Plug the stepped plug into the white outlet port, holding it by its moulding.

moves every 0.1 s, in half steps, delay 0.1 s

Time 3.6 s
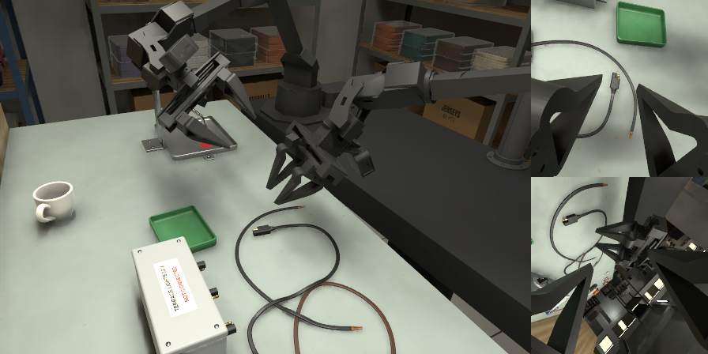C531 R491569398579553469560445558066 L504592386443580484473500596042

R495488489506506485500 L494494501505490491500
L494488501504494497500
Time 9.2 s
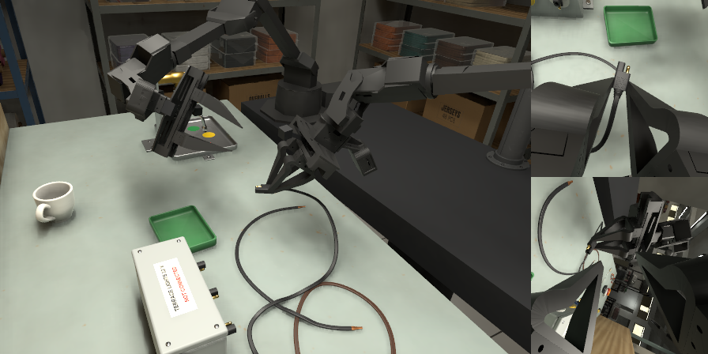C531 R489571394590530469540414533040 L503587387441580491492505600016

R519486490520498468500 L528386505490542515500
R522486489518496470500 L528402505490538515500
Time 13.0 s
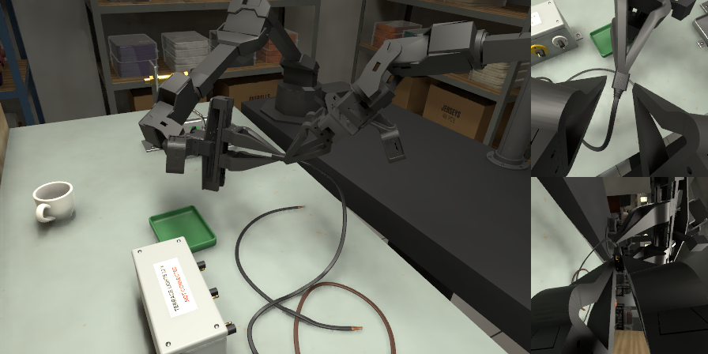C531 R506574386596509473513402514008 L509574387436577501524518595034

L500446502
hold
L500446502507500509500
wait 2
R502448498529504491500 L500446500505500509500
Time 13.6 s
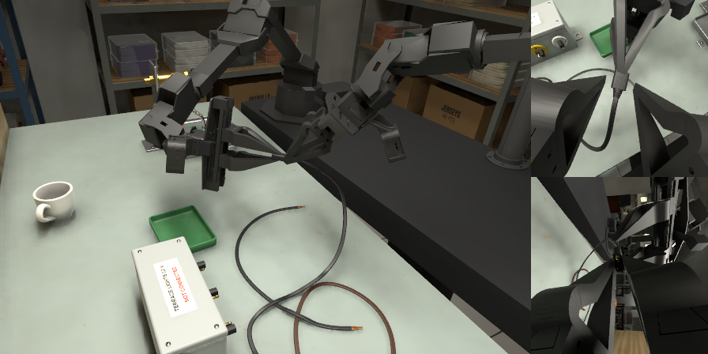C531 R506574386596509473513402514008 L509574387436577501524518595034

R502450500571508480500 L500444498501502510500
R502450500606512471500 L500444496499502510500
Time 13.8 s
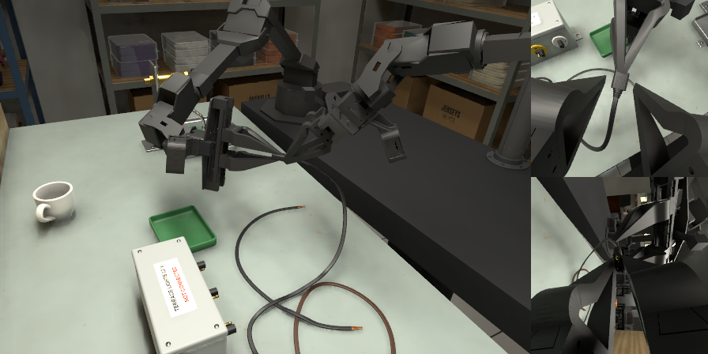C531 R506574386596509473512401511008 L509574387436577501524518595034

R502450500619512468500 L500442496495504511500
R500450498623512467500 L501442494492506513500
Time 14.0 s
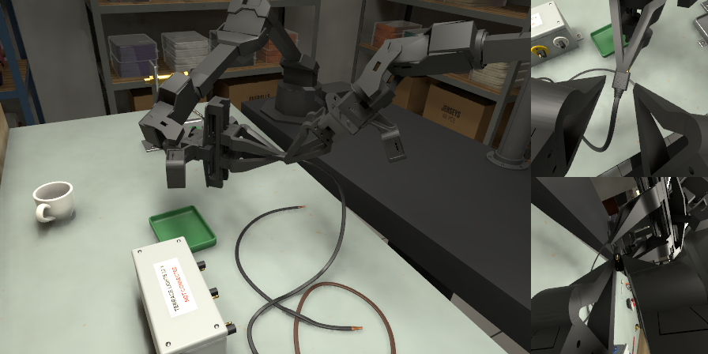C531 R506574387596508473503402481008 L509574386436577500524520595034

R500448498623512467500 L498440496492506513500
R500448498623512467500 L498442496494504513500
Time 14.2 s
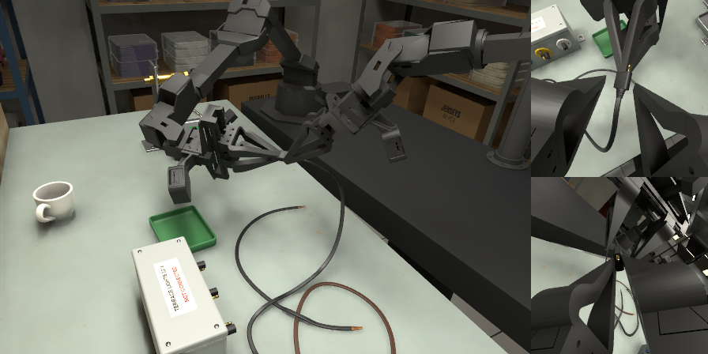C531 R506575387596508473492416446008 L509574386435576499525523594034

R500448498615512470500
R500448498581510478500 L500444498501502510500
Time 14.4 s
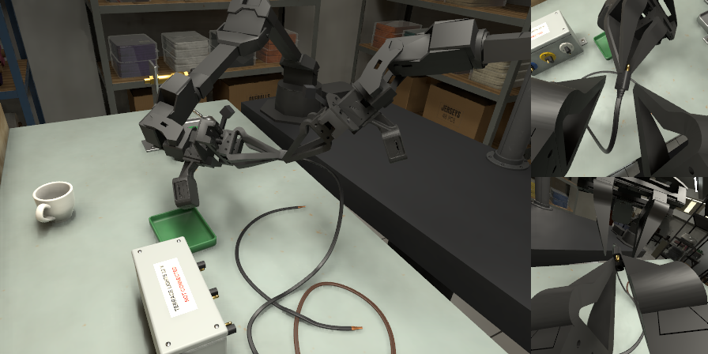C531 R506575387596508473482443420008 L509573386434575497526526593034

hold
hold
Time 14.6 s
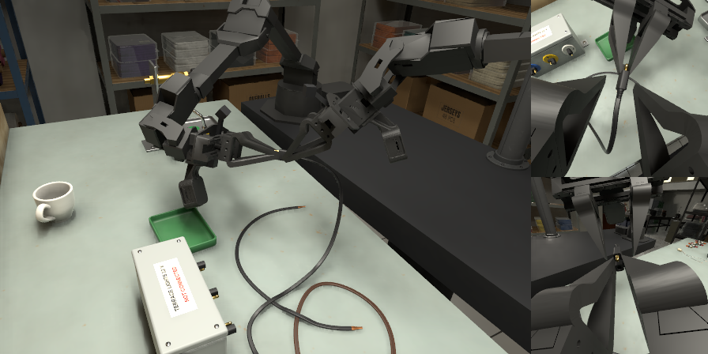C531 R506575387596508473476473407008 L509573385434575496526527593034

hold
hold
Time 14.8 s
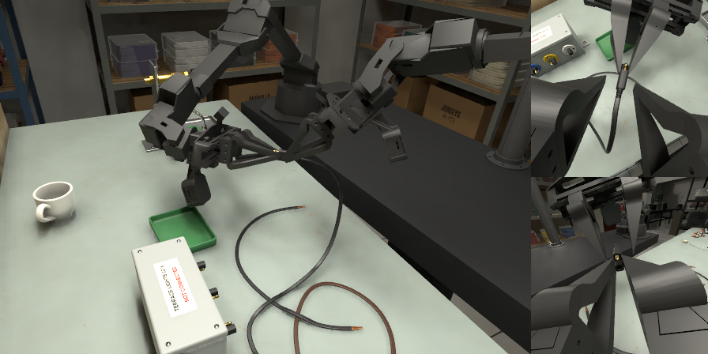C531 R506575386596508472474481405008 L509573385434575496526528593034

hold
hold
L500446500505502509466
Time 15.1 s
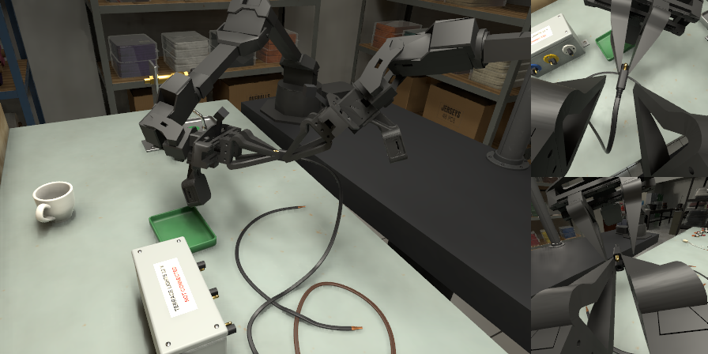C531 R506575386596508472474481405008 L509573385434575496526528593034

hold
hold
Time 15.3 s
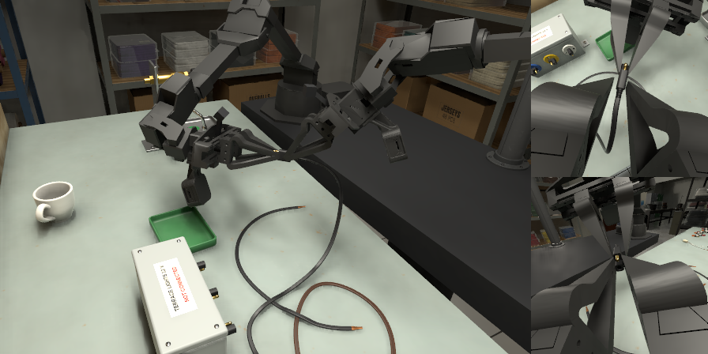C531 R506574386596508472474481405008 L509573385434575496526528592009

R500450500
L500446500505500509500
hold
hold
R500474498494500501500
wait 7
R500474498494500501516
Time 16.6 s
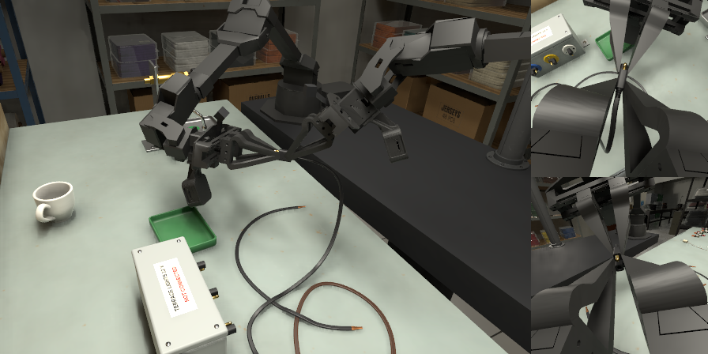C531 R506574386596508472474481405008 L509573385434575496526528592008

hold
hold
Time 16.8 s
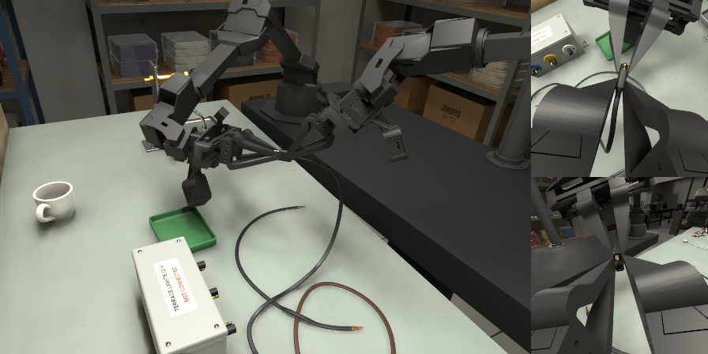C531 R506574386596508472474481405023 L509573385434575496526528592008

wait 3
R473460507491506505500
R448450514489512507500 L496450500
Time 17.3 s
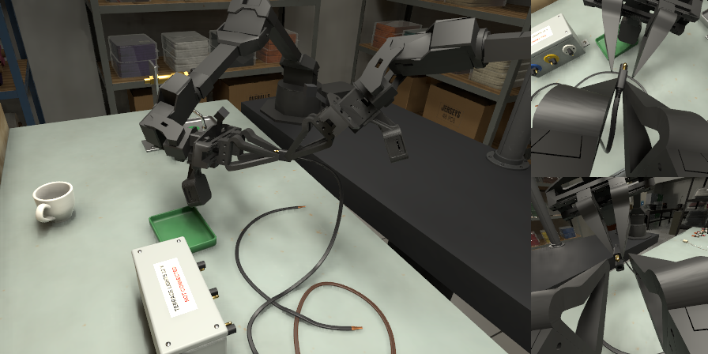C531 R506574386596508472474481405024 L509573385434575496526528592008

R427446517482518514500 L491460491505494507500
R421442519473522523500 L485472478507488505500
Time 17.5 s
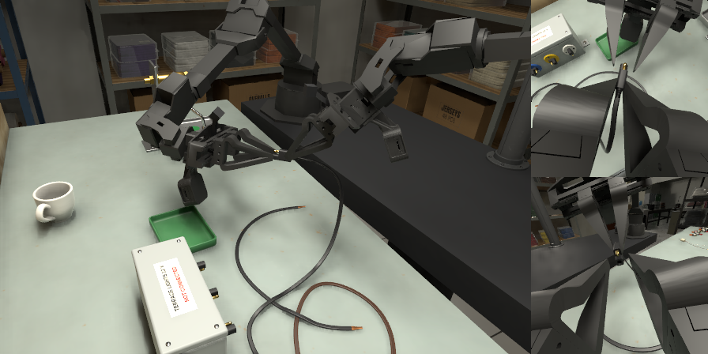C531 R503575387595509470472482406024 L509573385434575496526528592008

R428442515466522532500 L472492462508480501500
R436446512461520536500 L464512451508474499500
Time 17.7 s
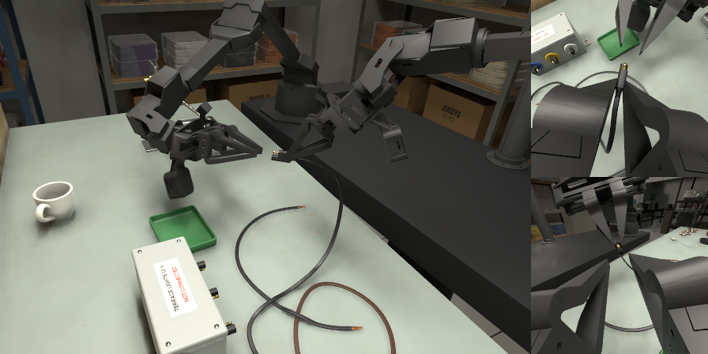C531 R497574389593511464468475409024 L508573384434575495524527593008

R444450509461518540500 L458528445508470497500
R449452508461514542540 L459532443508468497500
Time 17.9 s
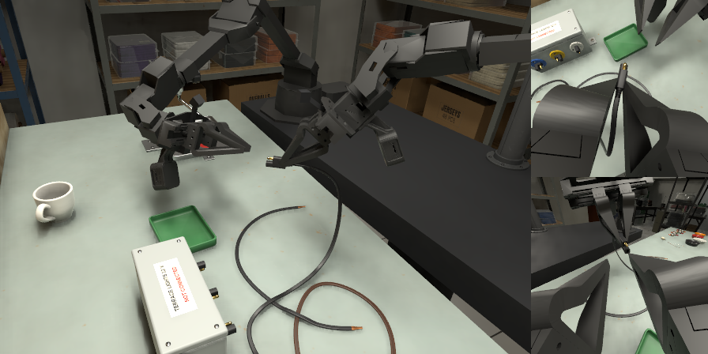C531 R492574390590516459466465413024 L506575380435576492517525595008

R451452508460512544540 L459526443508466499500
R453452508462510546540 L460522445510466499500
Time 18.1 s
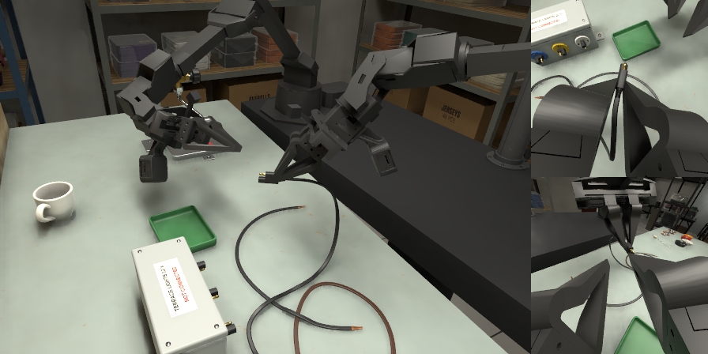C531 R488574390586521454467455417039 L503579376438577488510523597008

R453450506462510546511 L460518445510466501500
R455448505462508546500 L460514447512468503500
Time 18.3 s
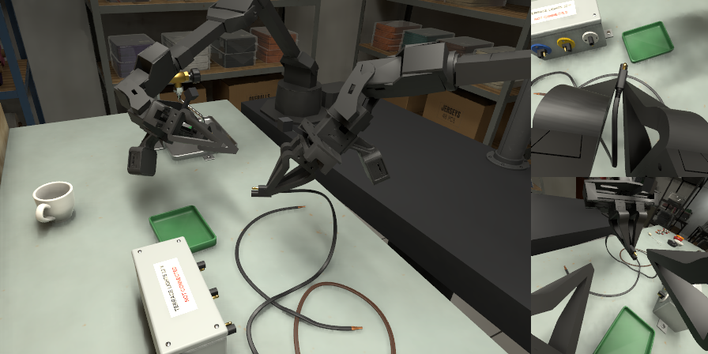C531 R485574391583526450470445422066 L501582372440578484501521598008

R458448501464506546500 L462512451512468503500
R460448501464504548500 L463508453511468505500
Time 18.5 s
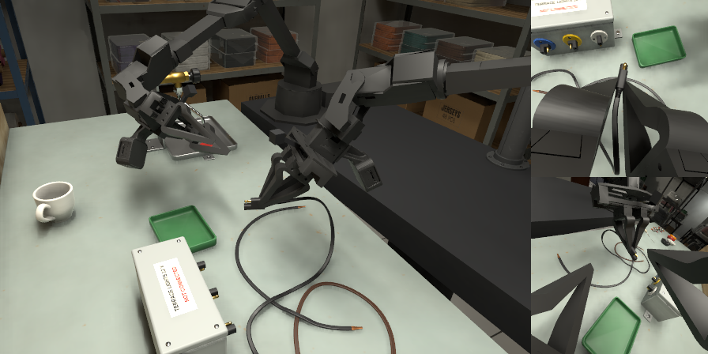C531 R482574391579530447475436427066 L498584368441579481492518598008

R460448499466504548500 L465506459513468506500
R460446497464502548500 L466504464513468506500
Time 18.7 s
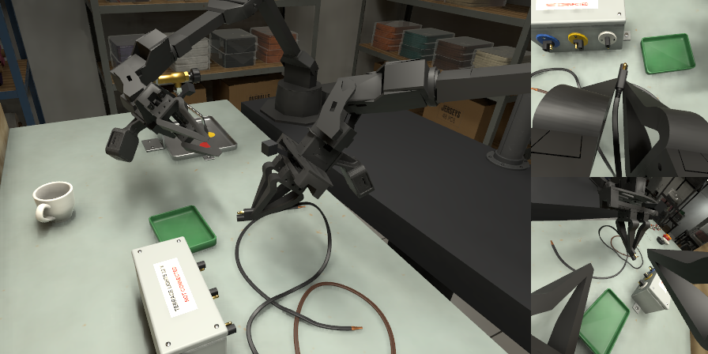C531 R479574391575535444482429432066 L496586364443579478484516597008

R458444495466502548500 L466502468513468508500
R458442495466500548500 L467500472513468508500
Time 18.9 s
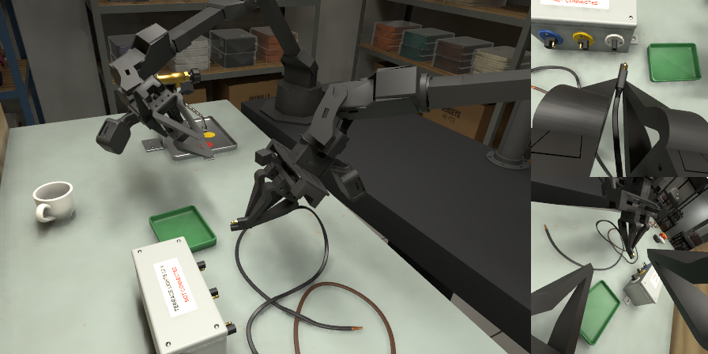C531 R476573391571539441491422438066 L494588362444580476476512596008

R461442493468500546500 L471496476513470510500
R463440493470500545500 L474494481513474510500
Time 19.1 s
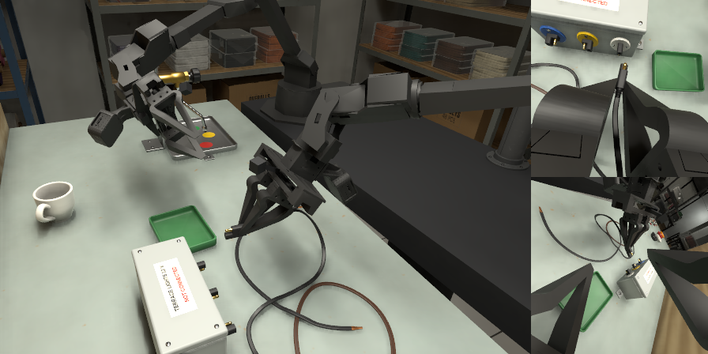C531 R473574390567542439499418442066 L492589359446580474467509594008

R467438492473500539500 L474494485509482507500
R473436493476500531500 L473496489
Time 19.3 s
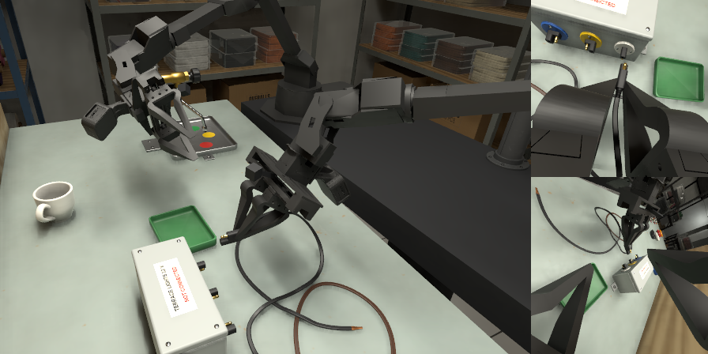C531 R471574390563546437507416447066 L491590358446580472461505592008

R479436493481500524500 L479494491503494504500
R486438496
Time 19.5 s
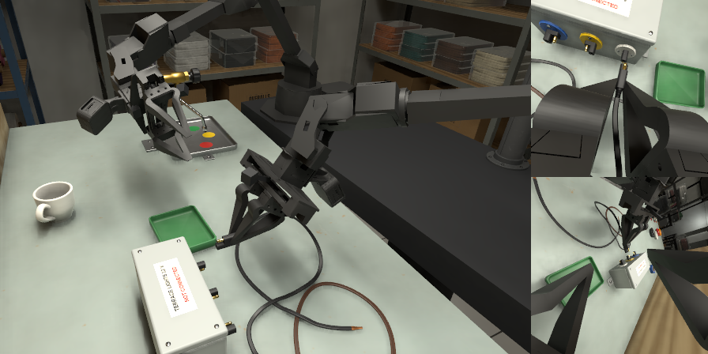C531 R469573390560547436513415450066 L489591357447580472459505591008

hold
hold
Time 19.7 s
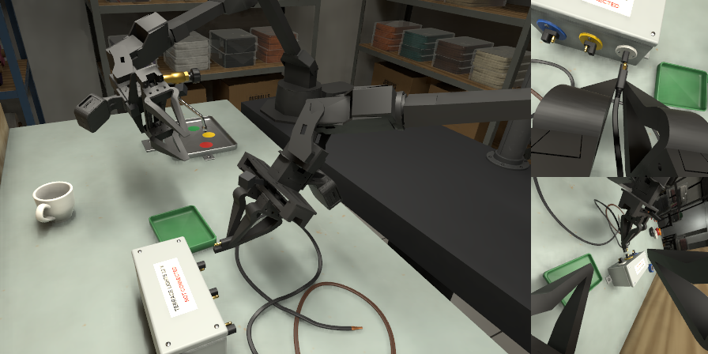C531 R468573389560548435514414450066 L489592357447580472458505591008

hold
R494440497
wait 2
L492490503499500506500
L493502505
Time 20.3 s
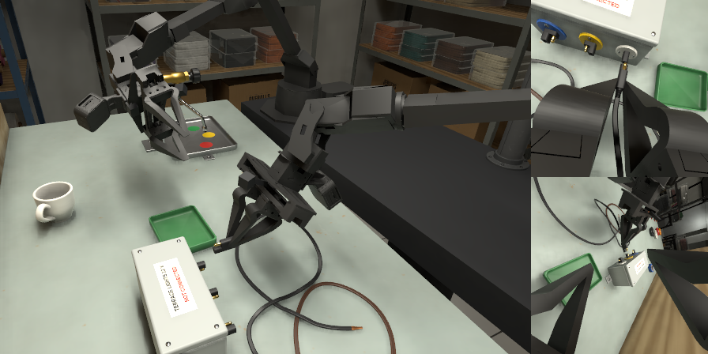C531 R468573389559548435515414450066 L489592357447580472458504591008

L487516505495500507500
L483526504495500509500
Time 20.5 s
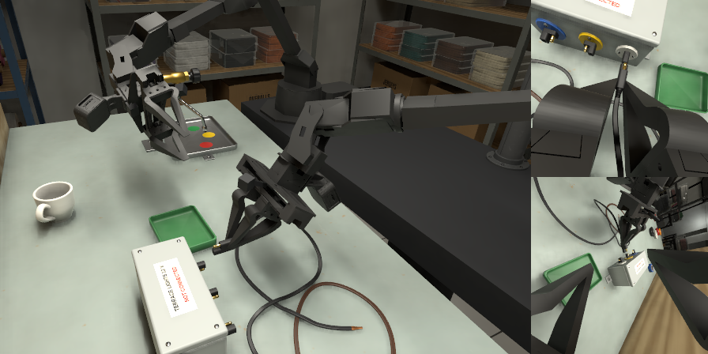C531 R468573389559548435515414450066 L488593357447579471457504590008

L482524500
L480512498495500507500
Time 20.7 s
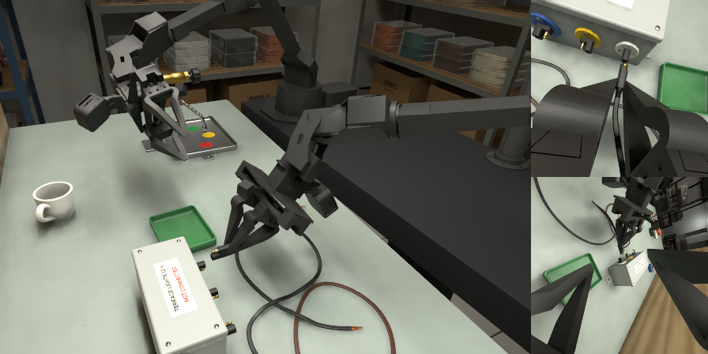C531 R468573389559548435515414450066 L487597357446578469457505590008

L482498498
hold
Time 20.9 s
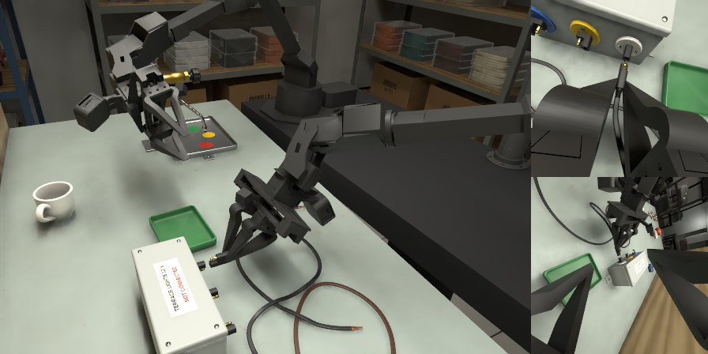C531 R468573389559548435515414450066 L487599356445578468457507590008

hold
hold
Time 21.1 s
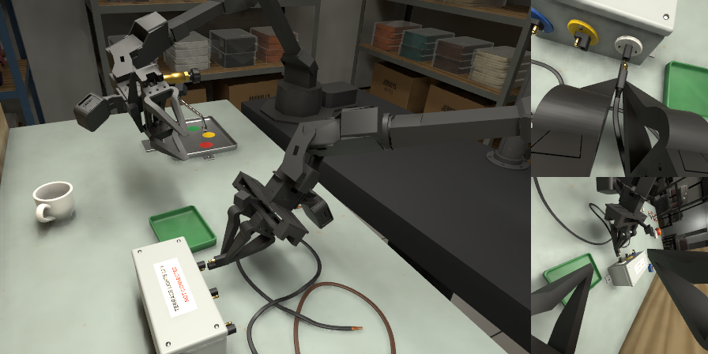C531 R468573389559548435515414450066 L486600356445577468457507590008

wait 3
L490480499
L488482499503500504500
L487482494
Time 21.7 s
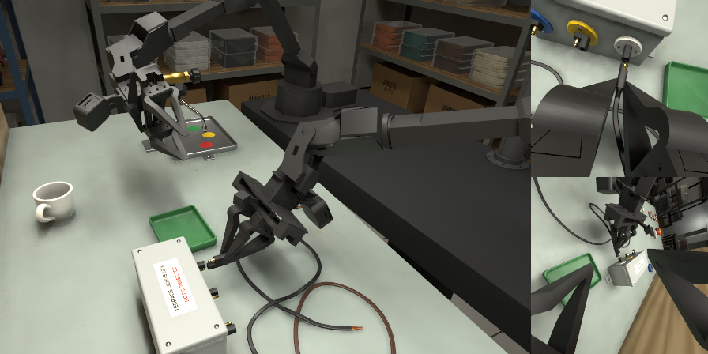C531 R468573389559548435515414450066 L486600356445577468457507590008

L487484494502500504500
L483482494
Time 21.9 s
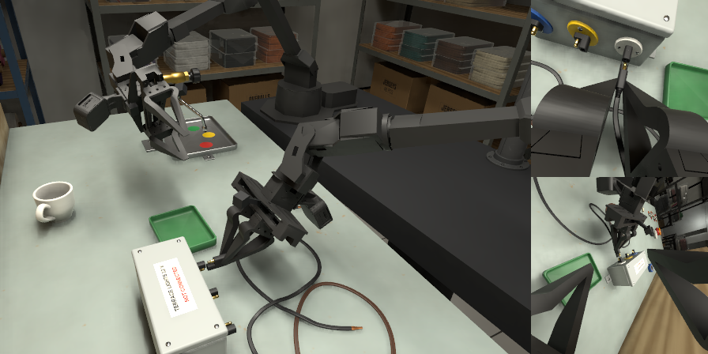C531 R468573389559548435515414450066 L486600356445577468457507590008

L482482496
L482482496
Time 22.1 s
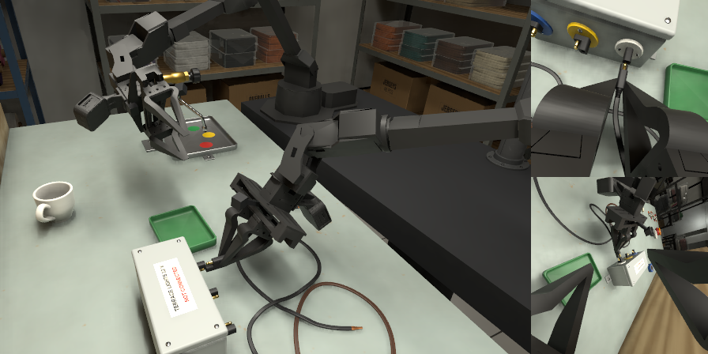C531 R468573389559548435515414450066 L485600356445577468457507590008

L485482494
hold
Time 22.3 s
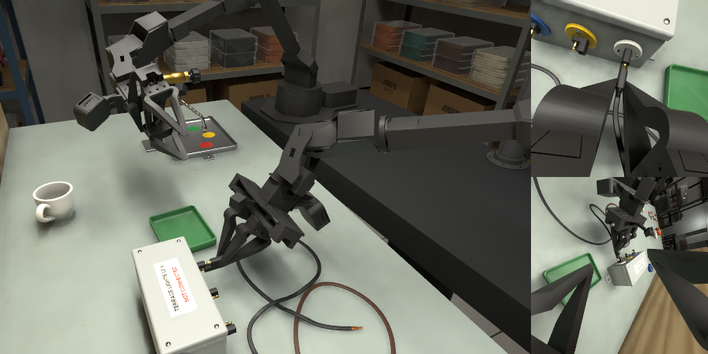C531 R468573389559548435515414451066 L485600356445577468457507590008

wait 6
L481462490501502508500
L476446485501504510500
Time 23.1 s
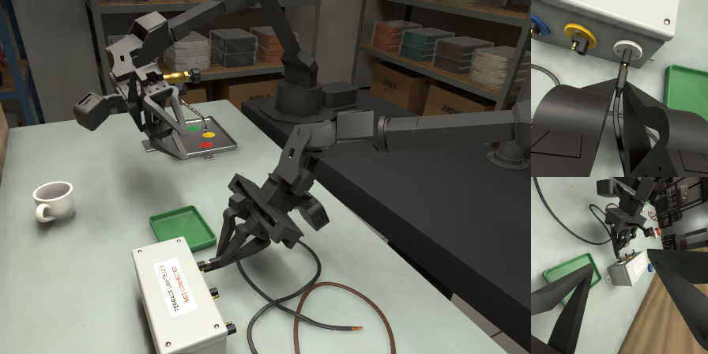C531 R468573389559548435515414451066 L485600356445577468457507590008

L470440478501504512500
L467438474500504514500
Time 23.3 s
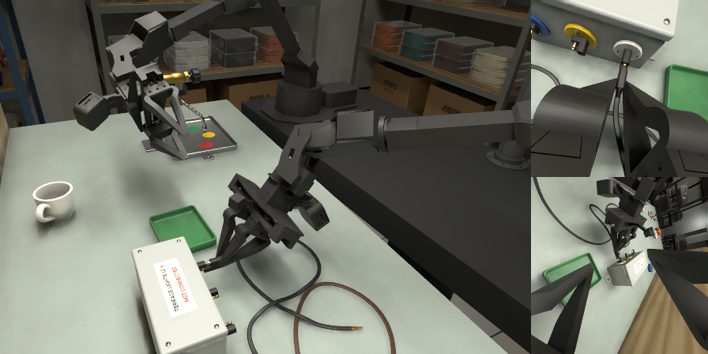C531 R468573389559548435515414451066 L485600356445577468458507590008

L463436471502502516500
L463436469
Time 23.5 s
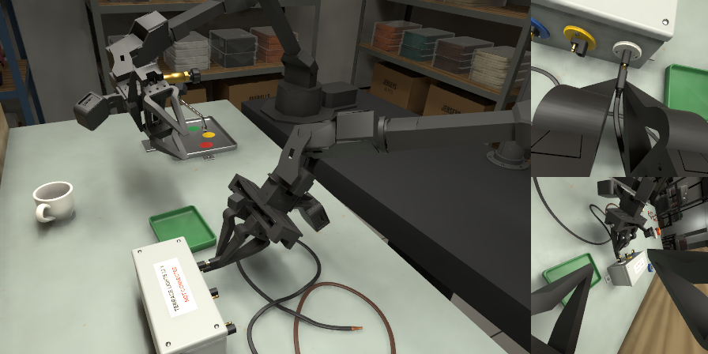C531 R468573389559548435515414451066 L484600355445577469459508591008

L465436470
hold
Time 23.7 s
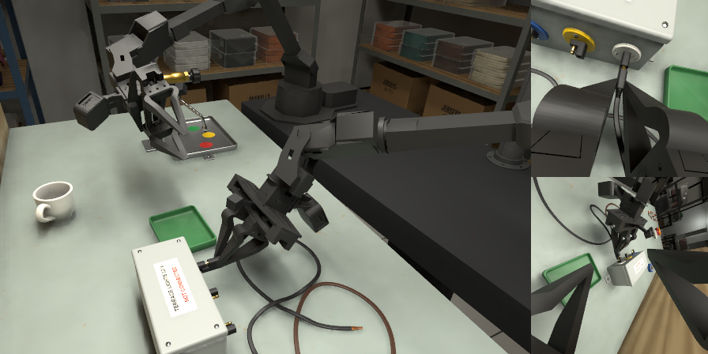C531 R468573389559548435515414451066 L484600355445577469459507591008

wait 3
L464432465500500518500
L460430461
L457428456500502520500
L455426454
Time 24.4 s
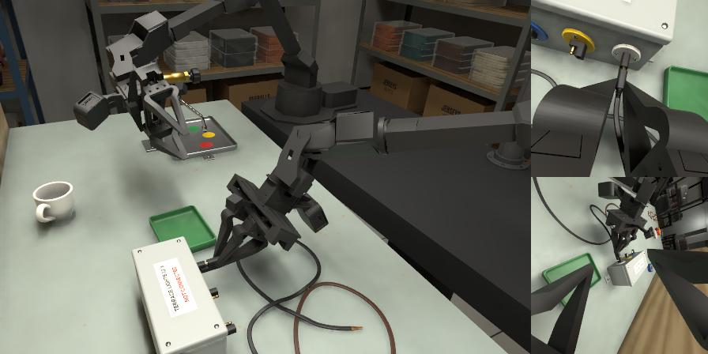C531 R468573389559548435515414451066 L484600355444577470459507591008

L455426452500502520500
L457426454
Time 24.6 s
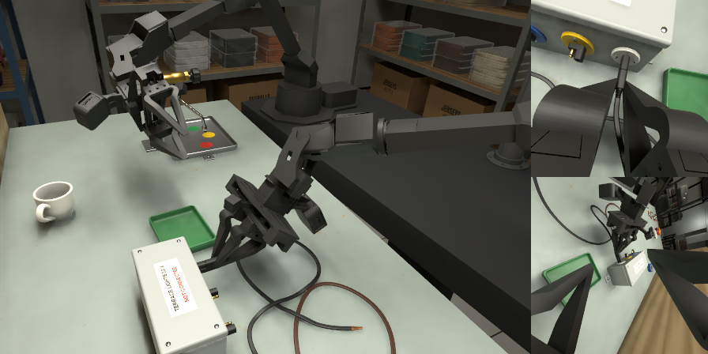C531 R468573389559548435515414451066 L483600355444577470460506591008

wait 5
L471436472500500514500
L485448490503500510500
L492454501503500508500
